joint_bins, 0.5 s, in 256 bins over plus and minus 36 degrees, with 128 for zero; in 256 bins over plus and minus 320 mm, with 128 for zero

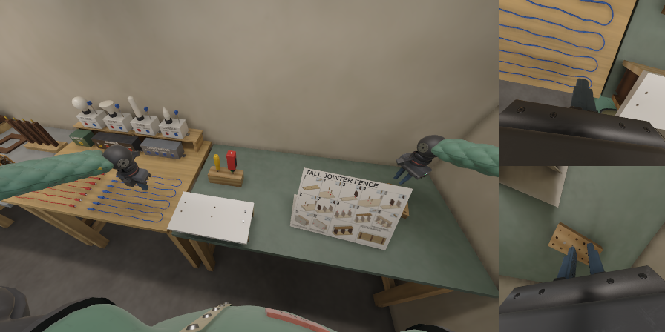R joints 79 71 -105 84 88 -63 -99, 735 -664 176, 2 0 -100, 92 40 2, 21. L joints 54 78 -80 114 -110 65 33, 606 505 184, 9 -1 -100, -11 -99 0, 0. Torso joints 908. Base. Camera 142 5 866, 67 4 -74, 7 -100 0

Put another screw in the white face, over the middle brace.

107 128 120 109 137 154 108 49 128 128 128 128 129 129 128 0 127 128 128 128
